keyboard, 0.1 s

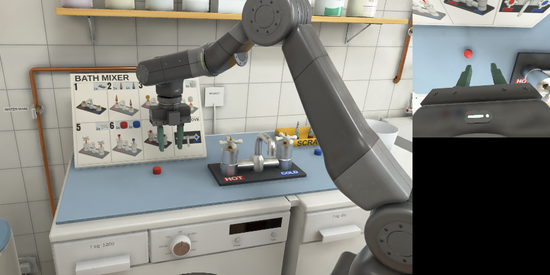R -94 371 896, 1 100 0, 93 -1 37, 44. Base. Camera 471, 1 36 93, 100 -3 0

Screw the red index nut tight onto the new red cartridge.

> a12 f11 q5
